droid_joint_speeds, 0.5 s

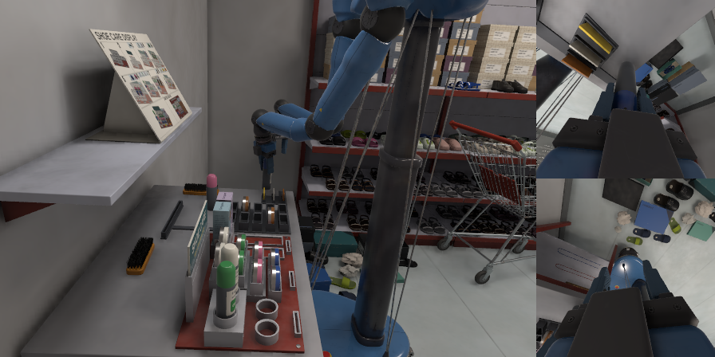R joints 52 -2 101 1 -99 0, 295 -484 926, 1 0 -100, -79 -62 -1, 59. L joints -52 24 67 12 -91 86, 352 -204 930, -16 -12 -98, 57 -82 1, 40. Torso joints 836. Base. Camera 381 1239 1421, -2 -94 -35, -100 0 5

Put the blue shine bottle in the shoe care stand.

[0.00, 0.00, -0.01, 0.00, 0.00, 0.00, 0.37, 0.30, -0.39, 1.05, 0.02, -0.39, -0.47, 0.66, 0.000, 0.000, 0.000, 0.000]
